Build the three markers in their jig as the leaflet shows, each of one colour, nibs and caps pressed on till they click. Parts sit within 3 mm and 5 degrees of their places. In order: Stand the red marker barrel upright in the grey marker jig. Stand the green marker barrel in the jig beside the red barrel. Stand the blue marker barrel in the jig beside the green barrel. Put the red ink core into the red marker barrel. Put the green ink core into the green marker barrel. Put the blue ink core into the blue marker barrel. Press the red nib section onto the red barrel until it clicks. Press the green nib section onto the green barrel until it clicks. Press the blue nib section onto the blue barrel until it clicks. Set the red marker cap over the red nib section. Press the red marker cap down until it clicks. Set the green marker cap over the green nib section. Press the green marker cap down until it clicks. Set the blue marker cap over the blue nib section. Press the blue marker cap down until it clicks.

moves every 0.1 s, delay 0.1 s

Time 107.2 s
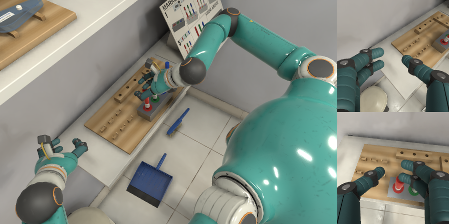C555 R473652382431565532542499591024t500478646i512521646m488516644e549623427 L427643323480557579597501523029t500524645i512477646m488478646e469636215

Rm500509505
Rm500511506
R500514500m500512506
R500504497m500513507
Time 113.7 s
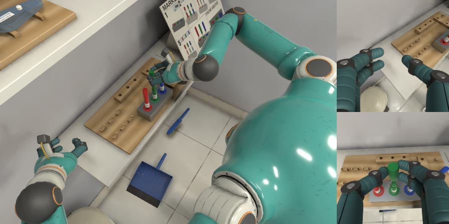C555 R484650394433558547557500582012t500485646i512515647m488514647e556625432 L427643323480557579597501523029t500524645i512477646m488478646e469636214

R500513500e502498502
R500513500e501501501
R500512500e501499501
R500512500e501497501
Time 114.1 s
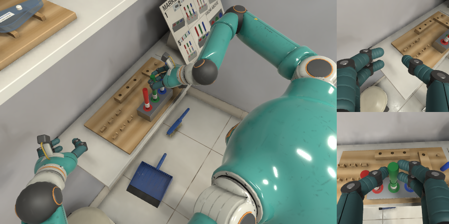C555 R484655394434559546558500582012t500485646i512515647m488514647e557624432 L427643323480557579597501523029t500524645i512477646m488478646e469636215

R500509500e501496501
R500507500e501495501
R500503500
hold
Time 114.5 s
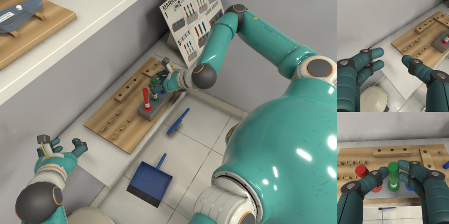C555 R484659394434559546558500582012t500485646i512515647m488514647e557623432 L427643323480557579597501523029t500524645i512477646m488478646e469636215

hold
R500501500t500503499i500497499m500497499
R500502500t500499500i500499500m500500501
Rt500498500i500502500m500502500
Rt500497500i500503500m500503500
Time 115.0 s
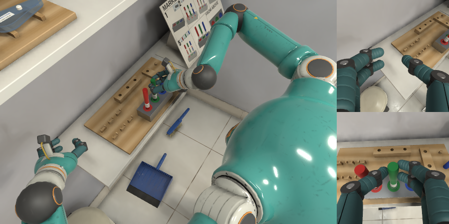C555 R484659394434559546558500582014t500484646i512515647m488515648e557622432 L427643323480557579597501523029t500524645i512477646m488478646e469636215

R500499500t500497500i500504500m500504500
R499496500t500495500i500506500m500506500
R499492500i500504500
R500489500m500503499
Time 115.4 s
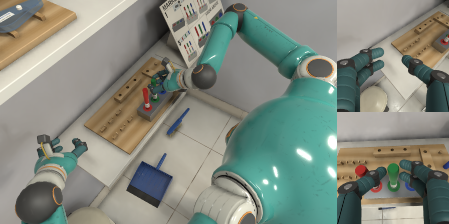C555 R484659394434559546557500582022t500480646i512520647m488519647e557622432 L427643323480557579597501523029t500524645i512477646m488478646e469636215

R500484500499500498500
R498481499498499497500
R493481496497500496500
R490484494497500495500
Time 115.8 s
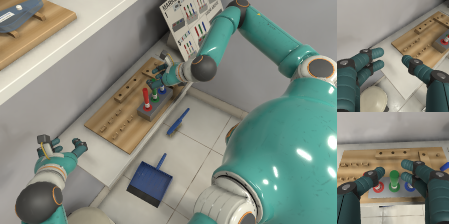C555 R483651394436562545557500582026t500478646i512521647m488521647e557618432 L427643323480557579597501523029t500524645i512477646m488478646e469636215

R490494493498500496500
R493505495499500497500
R497510498
R499509501
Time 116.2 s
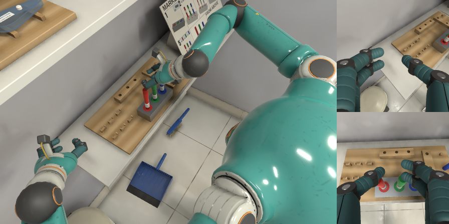C555 R480650391439567543557499582026t500478646i512521647m488521646e554616429 L427643323480557579597501523029t500524645i512477646m488478646e469636215

R500508502
R501509503499500500500
R501511503
R501513503m500503502
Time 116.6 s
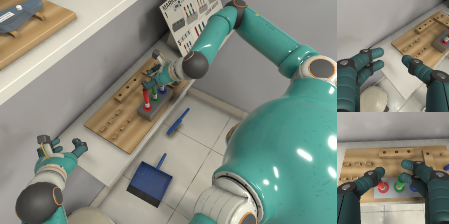C555 R479651392439566543557500582024t500478646i512521647m488518645e554617430 L427643323480557579597501523029t500524645i512477646m488478646e469636214

R502515503m500505503
R502516502m500506504
R501516502m500509505
Rm500510506
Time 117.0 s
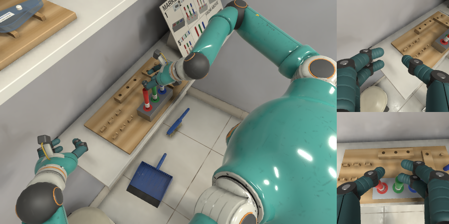C555 R480652393438565543557500582023t500478646i512521647m488515643e555618430 L427643323480557579597501523029t500524645i512477646m488478646e469636214

Rm500512507
Rm500514507
R500514500m500515507
R499505498m500516506
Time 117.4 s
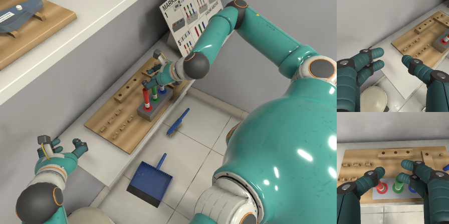C555 R480652393438565543557500582023t500478646i512521647m488516645e555618430 L427643323480557579597501523029t500524645i512477646m488478646e469636214

R499495497m500516506
R502496508
R506499523500499502500m500504501
R511507535501497503500m500493497
